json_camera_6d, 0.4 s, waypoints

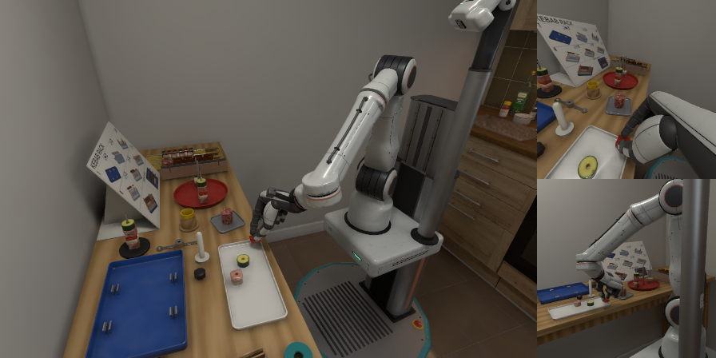R -39 165 895, -43 84 35, -30 -49 82, 0, tips 21 54 176, 23 81 178, 9 63 90, -14 59 80, -31 59 73. Base. Camera 1481, 0 -87 -48
{"arm": {"position": [-0.039, 0.165, 0.895], "rotation": [-0.853, -0.246, -0.461, -0.300, -0.492, 0.817], "gripper": 0.000, "thumb": [0.021, 0.054, 0.176], "index": [0.023, 0.081, 0.178], "middle": [0.009, 0.063, 0.090], "ring": [-0.014, 0.059, 0.080], "little": [-0.031, 0.059, 0.073]}, "base": [0.000, 0.000, 0.000]}

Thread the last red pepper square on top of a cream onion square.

{"arm": {"position": [-0.076, 0.102, 0.933], "rotation": [-0.854, -0.244, -0.460, -0.305, -0.483, 0.821], "gripper": 0.000, "thumb": [0.022, 0.059, 0.175], "index": [0.024, 0.077, 0.177], "middle": [0.009, 0.063, 0.093], "ring": [-0.014, 0.060, 0.083], "little": [-0.030, 0.058, 0.074]}, "base": [0.000, 0.000, 0.000]}
